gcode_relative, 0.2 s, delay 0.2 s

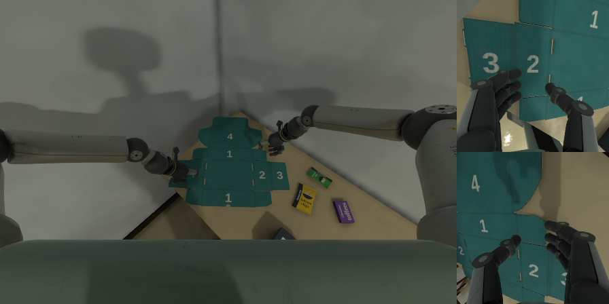R 606 -189 59, 18 33 -93, 3 -94 -33, 40, tips 0 -30 144, 23 28 146, 0 28 146, -23 32 148. L 459 177 59, 23 -28 -93, -7 -96 27, 40, tips 0 30 145, 23 -28 146, 0 -28 146, -23 -27 147. Base. Head 0 57. Camera 124 1 775, 54 0 -84, 0 -100 0

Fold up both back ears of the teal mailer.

T1 G91 G1 X2.8 Y-1.2 Z-13.8 A2.4 B2.0 C0.4 S39.5
T1 M100 (ring) 0.0 -0.9 0.0
T2 G91 G1 X45.7 Y3.4 Z0.7 A-4.3 B4.4 C-1.2 S40.1
